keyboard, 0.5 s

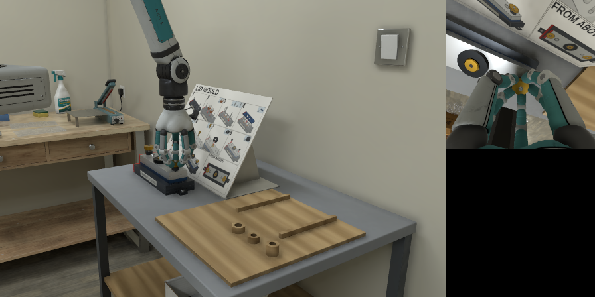R -131 328 1081, 0 100 0, 8 0 -100, 23, tips 0 -20 146, 19 -9 146, 14 13 146, -10 17 146, -19 -3 146. Base. Camera 413, 0 26 97, 100 -1 0

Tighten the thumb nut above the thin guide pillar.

> a1 r1 x1 thumb 0 -20 12 index 24 -21 19 middle 27 20 22 ring -12 26 18 little -33 8 20
